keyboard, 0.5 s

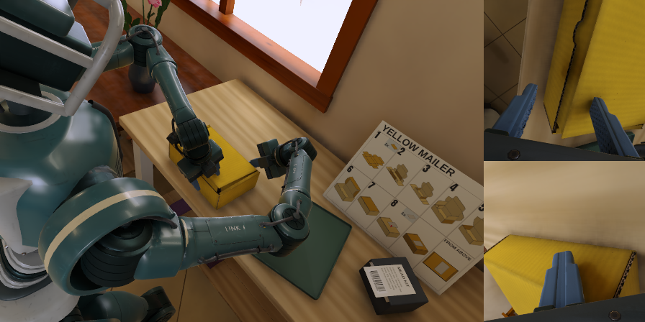R 161 721 682, -56 75 35, 44 62 -65, 0. L 26 679 567, 24 95 20, 71 -31 64, 60. Base. Camera 773, 13 71 69, 98 -18 0

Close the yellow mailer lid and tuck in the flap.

L> a1 f19 s1 j1 x1
